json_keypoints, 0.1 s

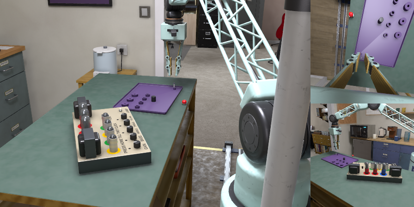R 700 -744 107, -1 2 -100, 94 33 0, 20. Base. Camera -98 750 595, 48 -80 -37, -86 -52 -1
{"arm": {"points": [701.1, -747.1, 226.7, 681.0, -751.1, 106.8, 718.6, -737.7, 106.7]}, "base": [0.0, 0.0, 0.000]}

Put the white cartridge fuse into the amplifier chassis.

{"arm": {"points": [707.8, -767.9, 201.4, 689.6, -774.3, 81.3, 727.4, -761.5, 81.5]}, "base": [0.0, -0.1, 0.000]}
